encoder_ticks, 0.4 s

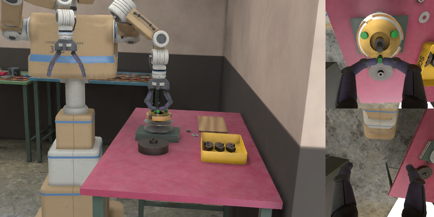R joints 127 -10 -98 98 -70 33 111, 284 7 280, 0 0 -100, 0 100 0, 126, tips 0 -74 146, 0 74 147. L joints 116 -12 130 114 50 10 73, 340 401 132, 0 0 -100, 18 98 0, 9, tips 0 13 130, 0 -12 131. Torso joints 540. Base. Camera 1871 270 513, -97 10 -23, 9 100 3
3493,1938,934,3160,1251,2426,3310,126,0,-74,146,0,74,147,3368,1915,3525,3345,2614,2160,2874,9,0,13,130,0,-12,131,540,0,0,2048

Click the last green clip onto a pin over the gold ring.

3493,1938,934,3160,1251,2426,3309,126,0,-74,146,0,74,147,3364,1918,3525,3341,2613,2158,2874,0,0,-6,116,0,17,107,540,0,0,2048
